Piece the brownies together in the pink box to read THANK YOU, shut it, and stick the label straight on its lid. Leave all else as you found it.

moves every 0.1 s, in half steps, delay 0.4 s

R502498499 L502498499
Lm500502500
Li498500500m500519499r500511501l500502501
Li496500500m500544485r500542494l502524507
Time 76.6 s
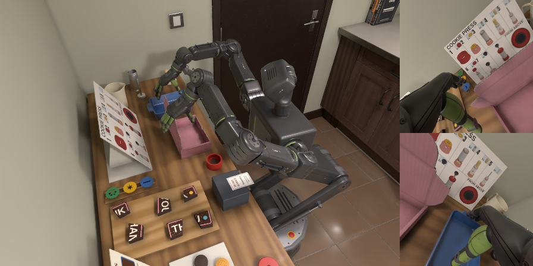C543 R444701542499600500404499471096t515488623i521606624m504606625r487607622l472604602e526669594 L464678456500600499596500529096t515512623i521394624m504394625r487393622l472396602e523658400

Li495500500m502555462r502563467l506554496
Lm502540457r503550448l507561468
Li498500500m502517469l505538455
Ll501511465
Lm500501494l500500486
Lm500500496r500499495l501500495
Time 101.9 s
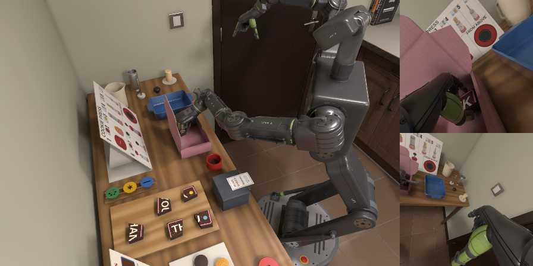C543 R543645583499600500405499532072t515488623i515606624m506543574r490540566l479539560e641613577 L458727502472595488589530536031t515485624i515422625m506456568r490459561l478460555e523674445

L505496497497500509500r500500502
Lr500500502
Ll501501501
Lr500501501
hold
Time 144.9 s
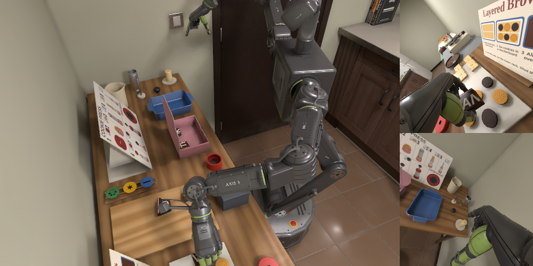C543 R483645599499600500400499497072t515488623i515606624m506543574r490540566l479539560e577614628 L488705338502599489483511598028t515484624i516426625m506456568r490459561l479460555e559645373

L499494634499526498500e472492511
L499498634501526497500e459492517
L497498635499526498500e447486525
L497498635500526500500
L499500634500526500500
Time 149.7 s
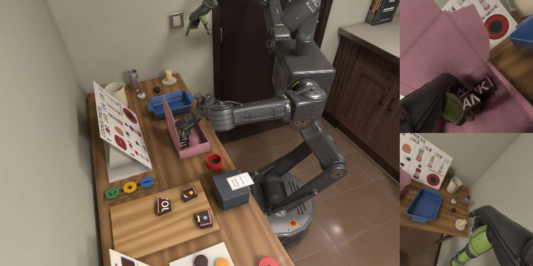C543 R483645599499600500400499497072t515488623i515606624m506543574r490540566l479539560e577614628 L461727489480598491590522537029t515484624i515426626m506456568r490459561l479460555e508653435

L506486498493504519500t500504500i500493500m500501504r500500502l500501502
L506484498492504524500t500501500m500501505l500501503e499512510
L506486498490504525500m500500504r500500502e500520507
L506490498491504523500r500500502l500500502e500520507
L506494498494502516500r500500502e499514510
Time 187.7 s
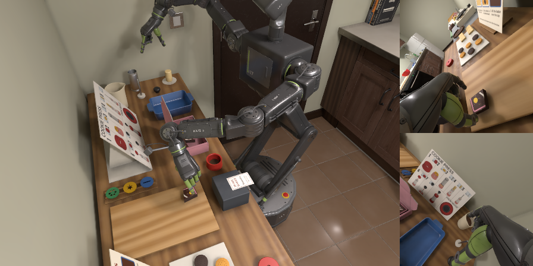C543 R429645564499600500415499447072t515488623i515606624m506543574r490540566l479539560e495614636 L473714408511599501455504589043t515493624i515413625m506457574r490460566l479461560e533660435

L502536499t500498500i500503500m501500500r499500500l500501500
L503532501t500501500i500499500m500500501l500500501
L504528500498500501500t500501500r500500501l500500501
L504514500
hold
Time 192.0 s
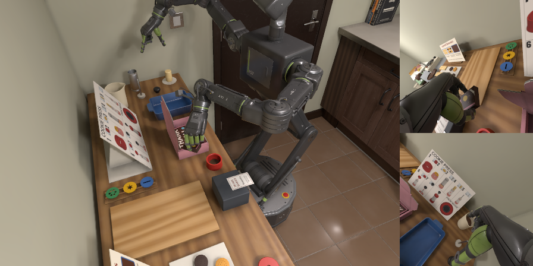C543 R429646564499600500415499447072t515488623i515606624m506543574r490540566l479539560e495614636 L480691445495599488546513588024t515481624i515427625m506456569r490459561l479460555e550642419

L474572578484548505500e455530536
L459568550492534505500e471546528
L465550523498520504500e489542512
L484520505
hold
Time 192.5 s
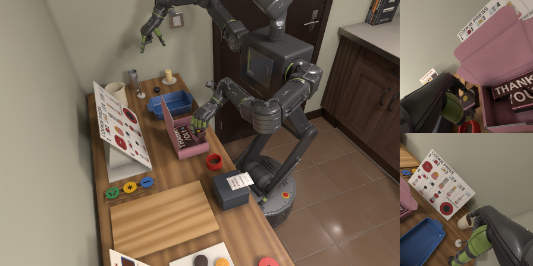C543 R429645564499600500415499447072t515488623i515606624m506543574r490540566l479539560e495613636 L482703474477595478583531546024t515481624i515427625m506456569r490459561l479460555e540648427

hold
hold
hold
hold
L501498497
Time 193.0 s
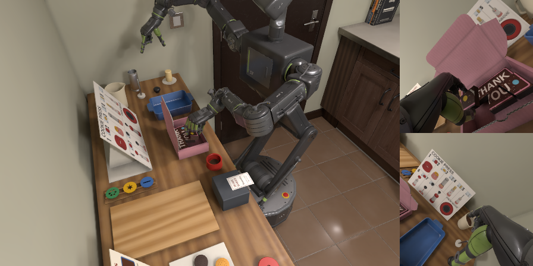C543 R429645564499600500415499447072t515488623i515606624m506543574r490540566l479539560e495613636 L476712479472594479587534535024t515481624i515427625m506456569r490459561l479460555e538654429

hold
hold
L502500499
L504520500500498500500
L507540500
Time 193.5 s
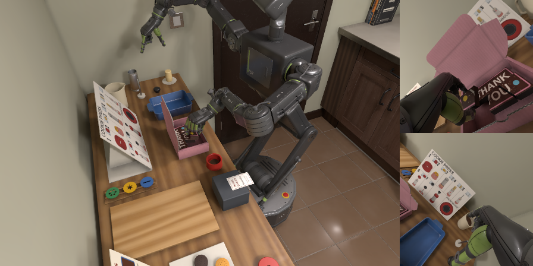C543 R429645564499600500415499447072t515488623i515606624m506543574r490540566l479539560e495613636 L476712479472594479587534535024t515481624i515427625m506456569r490459561l479460555e539654429

L507548500499498498500
L506546501e493526512
L501538502500498500500e491520513
L501530502t500498500i501505500m500500499
L501516502
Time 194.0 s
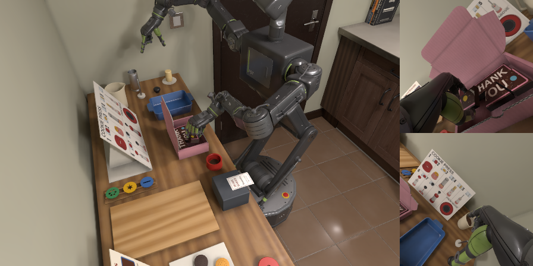C543 R429645564499600500415499447072t515488623i515606624m506543574r490540566l479539560e495613636 L476719479473594478587533536024t515481624i515427625m506456569r490459561l479460555e538659430

hold
hold
hold
L502498499
hold
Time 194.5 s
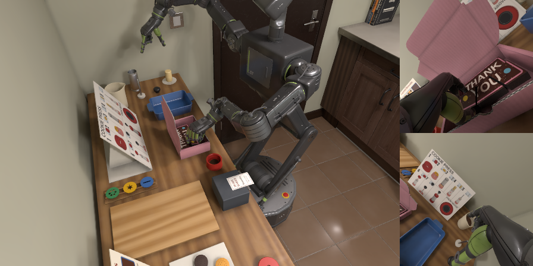C543 R429645564499600500415499447072t515488623i515606624m506543574r490540566l479539560e495614636 L476726479474594478587533537024t514481624i515428625m506456568r490459561l479460555e537662431

hold
hold
Lt500498500i500501500
Lt500499500i500501500
L504498500t500502500i500498500
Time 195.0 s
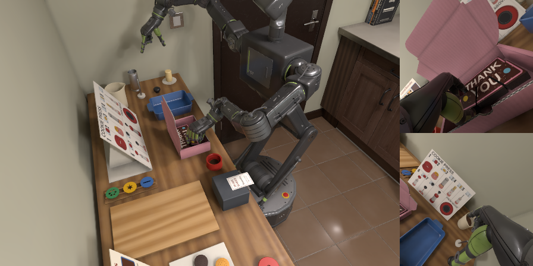C543 R429645564499600500415499447072t515488623i515606624m506543574r490540566l479539560e495614636 L476726479474594478587533537024t515482624i515428625m506456568r490459561l479460555e537662431

Lt500504500i500496500
Lt500507500i500491500m500500501r500500501l500500501
Lt500507500m500500504r500500502l500500502
Lt500506500m500500505l500501503
Lt500505500i500499500m500500504r500500502
L502498499m500500503r500500502l500501502
L498498497
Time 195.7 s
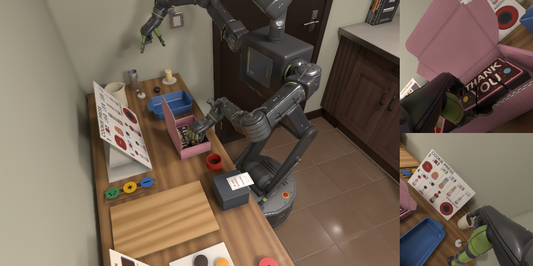C543 R429645564499600500415499447072t515488623i515606624m506543574r490540566l479539560e495613636 L476726479474594478587533537032t515486624i515422626m506457568r490459561l479460556e537662431

L496496498r500500502l500500501
Lt501497500
L499496498t501496500r500501501
L496498498t500495500
L493498497t500495500
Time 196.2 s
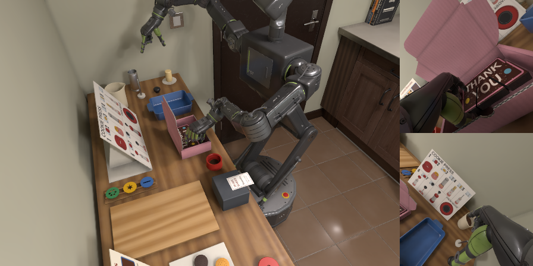C543 R429645564499600500415499447072t515488623i515606624m506543574r490540566l479539560e495614636 L475726479474594478587533537039t515492625i515419626m506457574r490459564l478461559e537662431

L492498498t500495500
L493496500t500495500
L496496500
hold
L501498497
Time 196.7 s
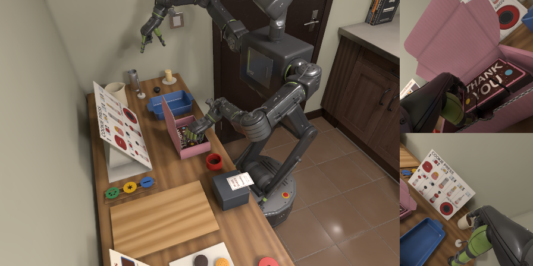C543 R429645564499600500415499447072t515488623i515606624m506543574r490540566l479539560e495614636 L474726478474594478587533537037t515490625i515419626m506457574r490460566l478461559e537662432

L502496499t501497500
L504490500t501497499
L506480501
L504466500
L503456501t501499500e498472497
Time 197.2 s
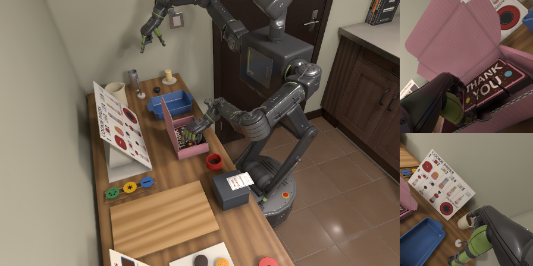C543 R429645564499600500415499447072t515488623i515606624m506543574r490540566l479539560e495613636 L472726478474594478587533537034t514487625i515419626m506457574r490460566l478461559e537662432

L503452501t500502501e498466497
L503452501e500468496
L504460500
L503474498t500501500
L503486498
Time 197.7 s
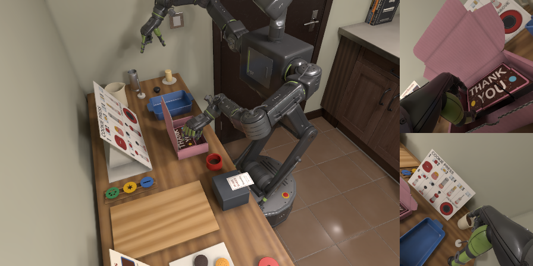C543 R429646564499600500415499447072t515488623i515606624m506543574r490540566l479539560e495613636 L473718479473594478587533537032t515485624i515419626m506457574r490460566l478461559e537657431

hold
hold
hold
hold
hold
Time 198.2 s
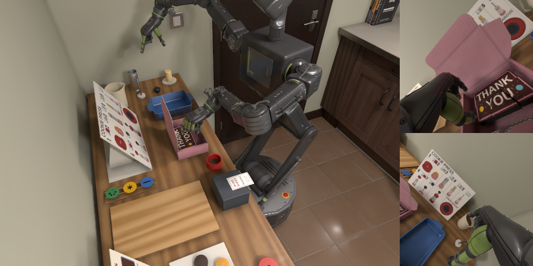C543 R429645564499600500415499447072t515488623i515606624m506543574r490540566l479539560e495614636 L473711478474594478587533537034t515487625i515419626m506457574r490460566l478461559e537653430

L503500501
hold
L503498501
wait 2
R509508518494490499500t500509502i500492502 L500458496502510499500t500498500i500502500
R518522531489480498500t500512501i500489501 L496416493504522495500t500495500i500505500m500500498r500499498l501500499e533440467
R522540524486470500500t500513501i500487501 L501390487509534487500t500498500i500502500m500499500r499500500l501500500e560416452
R525552505484460501500t500511500i500489500 L509380480514544481500t500495499i500505499m500500498r500500499l500500499e581416448
R527556480483456504500t500511500i500488500 L517382470519552481500t500499500i500500499m500500501r500500501l500500501
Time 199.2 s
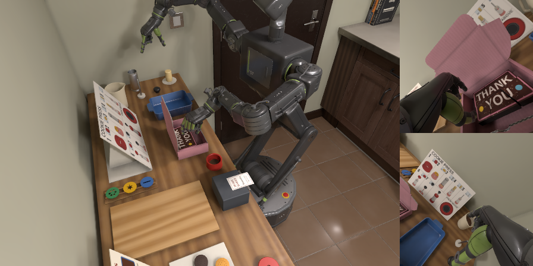C543 R429646564499600499416499446071t515488623i515605624m506543574r490540566l479539560e495617638 L473710479474594479587533536034t515487625i515419626m506457574r490460566l478461559e538651429

R529556460484456505500t500511500i500488500 L522390464522556483500i500499500
R533554448484456505500t500506500i500495500 L527404461524556489500
R534548442484456505500t500508500i500492500m500500499r500500499l500500499e491566487 L530416462523556499500t500501500
R538544437484458508500t500502500i500497500m501500500e494550487 L531436463522558512500
R542538432480458510500t500502500e489550479 L531454463520558520500i500501500
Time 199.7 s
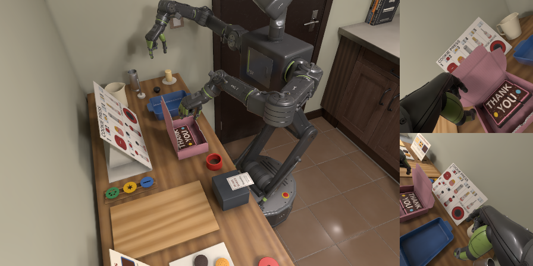C543 R434659565501599484439488422041t515508625i515584625m506543574r490540566l479539560e490653642 L474681474483598498598517502027t515483624i515424625m506457573r490460565l479461559e560632415

R546534427479458511500t500504499i500495499 L530476462515554526500
R549528425479460511500t501515497i501484497m500500497r500500498l500501498 L527496464511552531500
R554524425479462511500t500501500i500501500m499500500r500500501l500500501 L522526464507554533500
R555518426479466511500i499507501r500500501l500500501 L515552464503552531500
R551512439479472509500t499493501m500500502 L505572471501542523500
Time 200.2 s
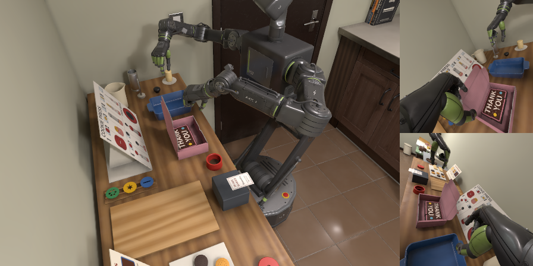C543 R444672547503595469477471407030t515515625i515577625m507543574r490540566l479539559e486669637 L482662465482595526585528455029t515484624i515422625m506456574r490460566l479461560e578642408

R540508455483478506500 L497576481501530513500e482550509
R525504477491488504500 L497548492502518506500
hold
L503498501
R501498502 L503498501
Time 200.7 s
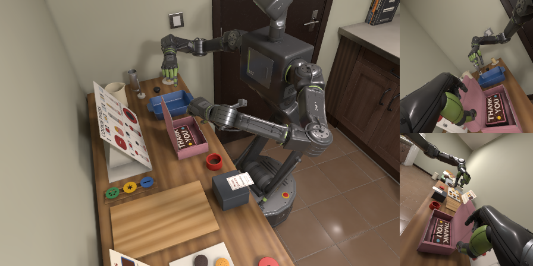C543 R457677527506588453510453412028t515517624i515577625m506543574r490540566l478539560e483685625 L485674456473587541549549428029t515484624i515423625m506456574r490460566l479461560e578661408

R497498499496500498500 L499498498502498499500
R480496487486506490500 L482496495516492502500
R460492476475512480500 L463494491533488503500
R447490470465514472500 L449494488544484502500
R441490464461518468500 L442494487550480501500e467564526
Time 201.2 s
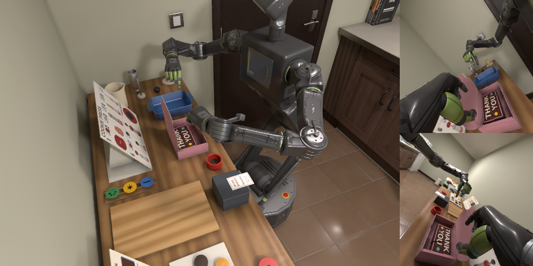C543 R459678525506587451513450414028t515517624i515577625m506543574r490540566l478539560e483686625 L484678456474587543544550425029t515484624i515423625m506456574r490460566l479461560e577662409

R442490459459518467500 L440496491552480502500e463582538
R448494457462518470500 L443500496550480504500e460588549
R470504453471514478500 L451508513539484501500e464578552
R491516449481510486500 L461516528524490501500e469556544
R505520452491506494500 L472520537
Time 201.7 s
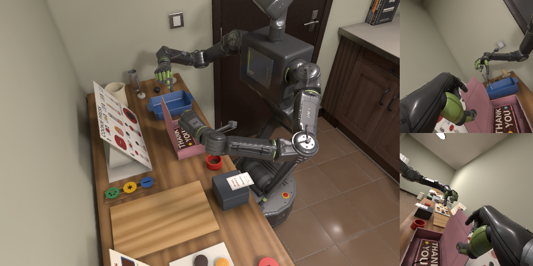C543 R448675518516569430493430429028t515517624i515577625m506543574r490540566l478539560e485696616 L473676454466570564551570450029t515484624i515423625m506456574r490460566l479461560e572672412

R512518459498500501500 L481520541501500502500
R514512470502490511500 L490514533490510507500
R513506480504480521500 L496506524483520514500
R515500490502478532500 L503500515479520523500
R516498499496482538500 L512498511477518531500
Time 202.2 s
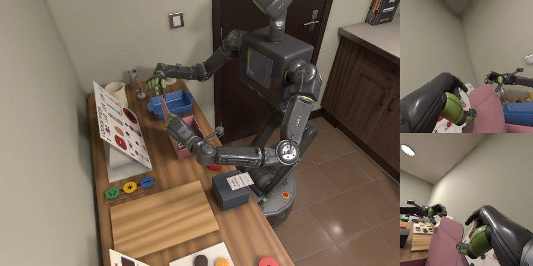C543 R440678503518547414472418449028t515517624i515577625m506543574r490540566l478539560e487708600 L459679460458547577554581480029t515484624i515423625m506456574r490460566l479461560e563691425

R520498506493490540500 L522498512478512536500
R524500508488494541500 L526500511482506538500
R527502509486496545500e516512499 L526502511481504541500e514514503
R523504506487496549500t498500500 L524504511476502544500
R522506505489498553500t497500500 L519508511473502546500t497499500i501500500
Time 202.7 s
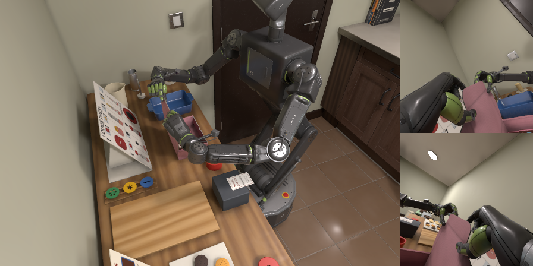C543 R444680500518552417502415447029t516516624i515577625m506543574r490540566l478539560e485708595 L459681465459552575533585459029t516484624i515423625m506456574r490460566l479461560e556690428

R520510501491500556500i501500500 L516510511469500548500t495499500
R517512501494502556500t495500500 L512512511465498546500t493500500
R515514497495506558500t494500500 L509514511464496544500e518510498
R514514496496508557500t494499500 L508516512462492544500t492501500
R511514495499512558500t494499500 L505516511462488544500i502499501
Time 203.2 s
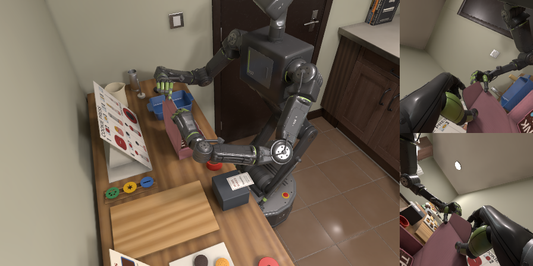C543 R449681501497547412541420456029t518516624i514577625m506543574r490540566l478539560e489711595 L464682467440547565497580440029t519483624i514423625m506456574r490460566l479461560e561695429

R510516493499516558500t495499500 L504516509463484543500t493502500
R508516495499518553500 L501518509466482539500t494502499
R507512496499516543500 L501514509471482533500t495503499
R505508497500512533500t499498500 L500510507476486525500t497503499e523512502
R504504500500508519500t500499500 L500506504485492514500t499503500
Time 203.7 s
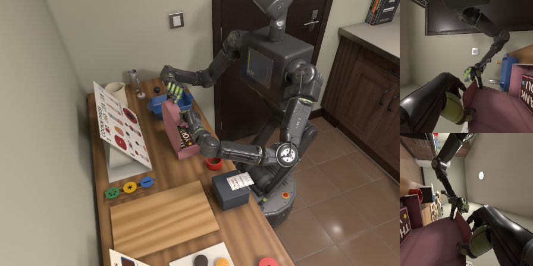C543 R451685501467535413573451453028t514517624i515577625m506543574r490540566l478539560e496715597 L465686469418535545475549416027t515482625i515423625m506456574r490460566l479461560e568700430

Rt501499500 Lt501503500
Rt501500500
R502498499t502500500 Lt502502501
R500498500501498497500t502499500i500502500 L498500501502502496500t503504501i501497500
R497494502502492484500i500503500 L497496499512506485500
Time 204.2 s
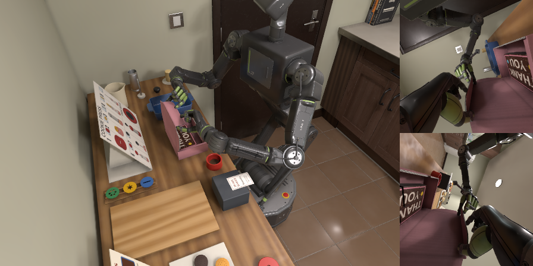C543 R452687500448522418579475443030t512515624i515577625m506543574r490540566l478539560e501717598 L465688470407522528477524406029t511483624i515423626m506456574r490460566l479461560e573703430

R490488507501486468500t501499500 L496490498521510474500t503504500i500497499
R485486507501482457500 L496486493528512465500t502504500i500498499
R484484508504482450500 L495484492534514461500
R483482506504484447500i500499500 L493482490536512460500
R483484504503486446500t500498500 L492482491538510459500t500496500i500504500e472476494
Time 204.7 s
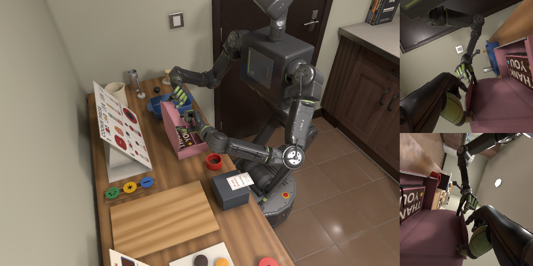C543 R451687500453527416579469447032t514515624i515579625m506543574r490540566l478539560e497716597 L465688470409526532477531408031t514485624i516421626m506456574r490460566l479461560e571702430

R485484503503492446500 L492482491538504459500t500493500i500506501m500500497r500500498l500500498
R485484503501500447500 L494482487536500460500r500500497
R484484513502502451500 L500482478532500465500t499501500i500501500m500500501r500500501l500500501
R482482528501500461500 L509482466528500473500i500498500
R480480554500500478500e492484531 L525480446516500485500t500503500i500498500
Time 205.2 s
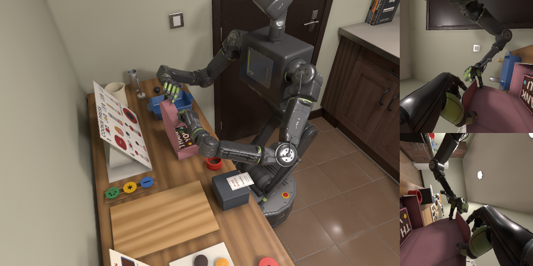C543 R447683501485544411561434457031t515515624i515580625m506543574r490540566l478539560e488711593 L463685468427544552487566426034t515486624i515419625m506456574r490460566l479461560e563696429

R478482569502500496500 L536482434502500496500t500501500
R484490556509498521500 L529488448480502510500
R488500529513496542500 L513498468461504520500
R489506509514494551500 L500506486453506523500e489468483
R493510497518492553500 L493510497451506524500e489470486
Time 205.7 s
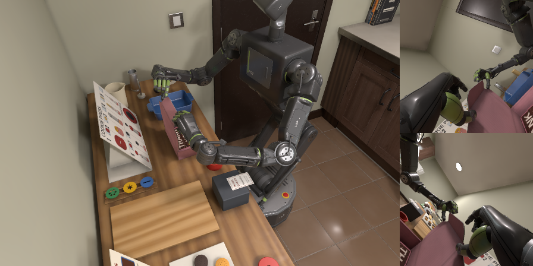C543 R442679510501547412536417456032t515514624i515579625m506543574r490540566l478539560e487707599 L466680459438547563506582444032t515486624i515421626m506456574r490460566l478461560e566693425

R497512492518492553500 L492510503450506525500
R499510491516494554500 L493510504450508525500
R498512489518494553500 L493514504450508525500
R498514489518492553500 L492514505451506524500
R498524489515492550500 L490522507455506522500
